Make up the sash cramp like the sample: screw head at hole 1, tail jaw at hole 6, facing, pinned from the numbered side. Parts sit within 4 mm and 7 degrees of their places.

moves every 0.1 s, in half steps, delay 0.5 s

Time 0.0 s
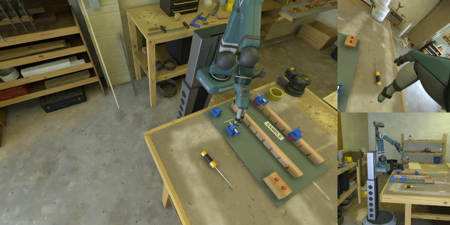C555 R585647356501600500486500401096t515488623i521606624m504606625e596566468

hold
B499500498
B497500493
B494500486
B491500479
B489500472
R498500500 B486500465
B483501458
B480501452
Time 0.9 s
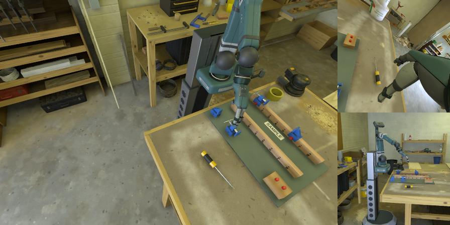C555 R582647357501600500484500401096t515488623i521606624m504606625e595566469

B478501447
B475501442
B473502436
B472502431
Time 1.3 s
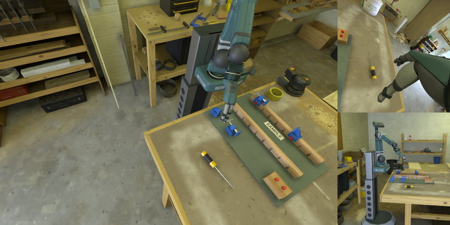C555 R569647363501600500474500403096t515488623i521606624m504606625e593566473

B470502428
R500500500 B468502426
B467503421
B466503417
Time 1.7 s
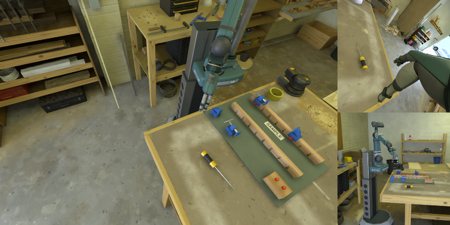C555 R548647377501600500458500409096t515488623i521606624m504606625e591566482

R498500500 B465503417
B464503417
B464503414
B464503413
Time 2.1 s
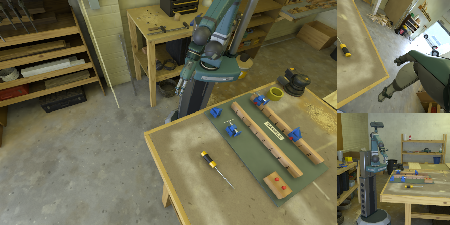C555 R525647401501600500439500421096t515488623i521606624m504606625e590566493

B464503415
B464503415
B465503417
B466503419
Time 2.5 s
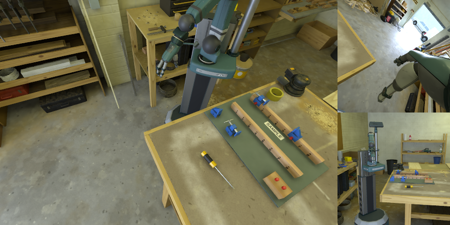C555 R506647433501600499421500439096t515488623i521606624m504606625e592566506

B467503421
B468503424
B470503428
B472503433
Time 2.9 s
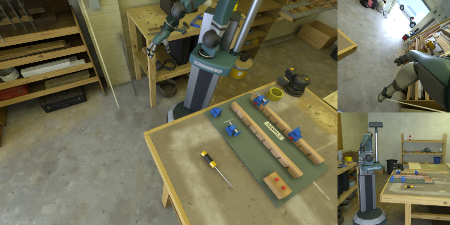C555 R497647464500600499409500458096t515488623i521606624m504606625e596566515

B473502438
R500500500 B475502443
B478502447
R500500500 B480502452
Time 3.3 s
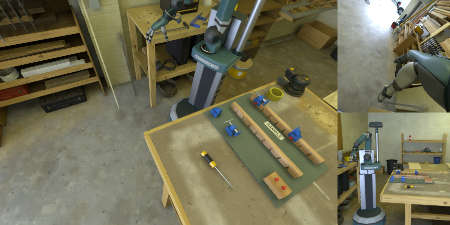C555 R494647502500600499402500483096t515488623i521606624m504606625e604566527

B483502459
B485502465
R500500500 B488502471
R500500498 B491501478
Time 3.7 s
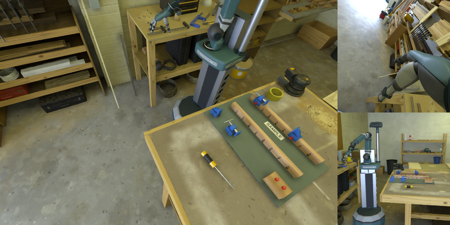C555 R499647528500600499400500500096t515488623i521606624m504606625e611566533

B494501485
B497501491
hold
hold
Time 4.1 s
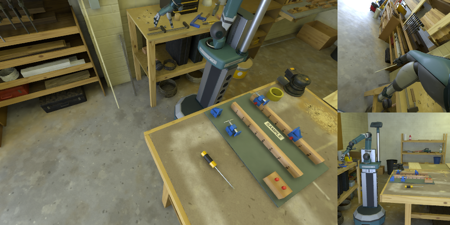C555 R503647542500600499401500510096t515488623i521606624m504606625e615566535

hold
R500500500
hold
hold
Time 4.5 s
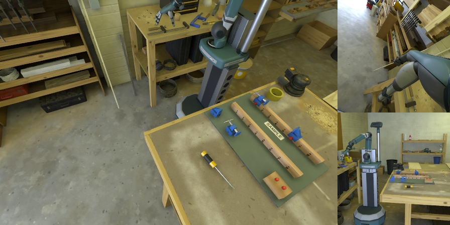C555 R505647547500600499401500513096t515488623i521606624m504606625e617566537

hold
R498500476500494500500t500511501i500489501m500488500 B500500500
R495502448500484500500
R495504412500474500500t500513501i500487500m500488500
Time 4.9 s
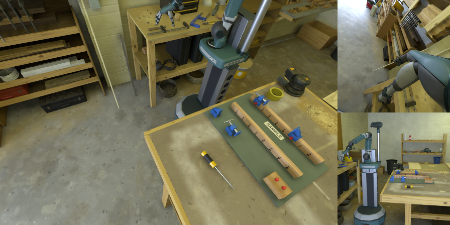C555 R505647547500600499401500514096t515488623i521606624m504606625e617566537

R498504383500466500500t500512500i500489500m500488500
R509504361500460500500t500504500i500498500m500499500
R519504349500456500500t500512500i500493500m500496500
R532504344498456500500t500502500i500498500m500499500
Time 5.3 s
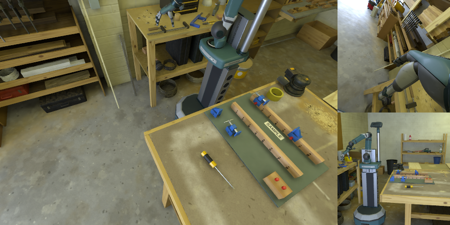C555 R505647542500600499400500508085t515497624i521596626m504597625e617566537

R545504344498456500500t500512500i500492500m500494500
R557506348498456500500t500499500i500499500m500496500
R569506354498456498500t500505500i500496500
R581506358498456498500t500495500i500502500
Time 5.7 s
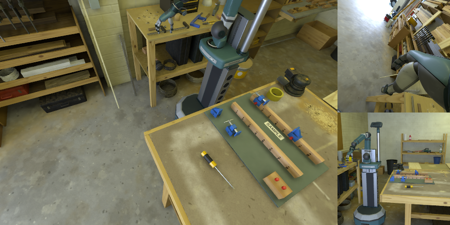C555 R505648520500600500401500485069t515506625i521588626m504590625e615565540

R593504365498456498500
R604504373498456498500
R612504382498458498500
R618506393498458498500
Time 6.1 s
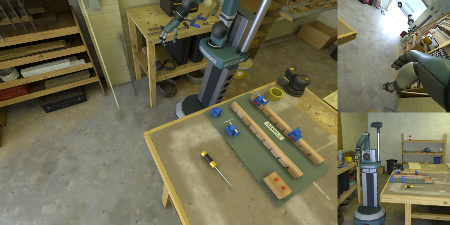C555 R516649487500600500413500451056t515513625i521582626m504584625e611565544

R620506405498460498500
R605504427498468498500
R584502447498476498500
R559502468498484498500
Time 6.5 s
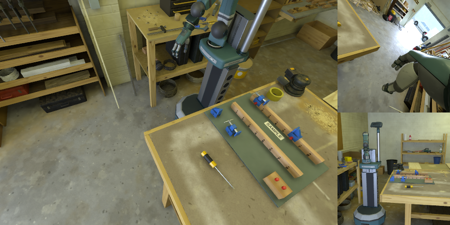C555 R535650461500600501432501427060t515509625i521584626m504584625e607565545

R535502482498490498500
R519500491
R511500494
R506500497
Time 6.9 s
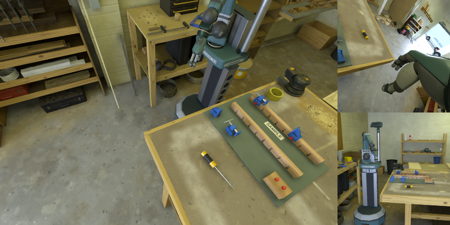C555 R554651446500600500451500413060t515509625i521584626m504584625e604564544

hold
hold
B501500500
B505500500
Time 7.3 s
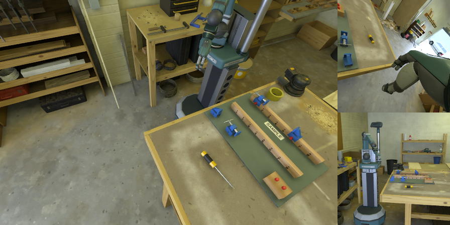C555 R559652444501600500455500411060t515509625i521584626m504584625e604564544

B511500500
B517500499
B522500497
B527500496
B533500496
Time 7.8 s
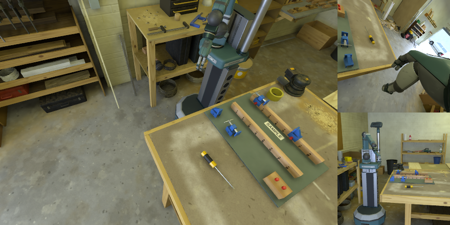C555 R559652443501600499455500411060t515509625i521584626m504584625e604564544

B538500496
B543499496
B548499496
B552499498
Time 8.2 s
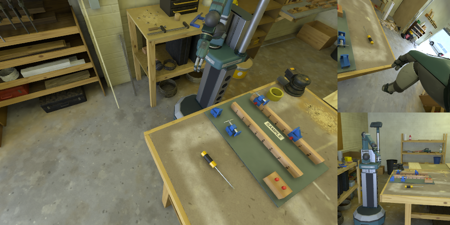C555 R553652439501600499456500410060t515509625i521584626m504584625e595564540

B557500502
B561500502
B563499499
B566499498
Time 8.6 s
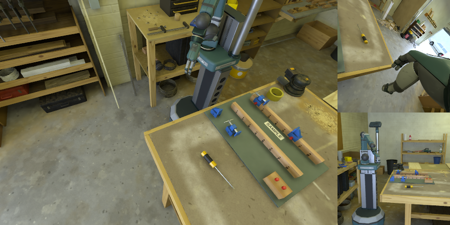C555 R538652432501600499455500411060t515509625i521584626m504584625e580564532

B569499500
B571500502
B572500502
B575500501
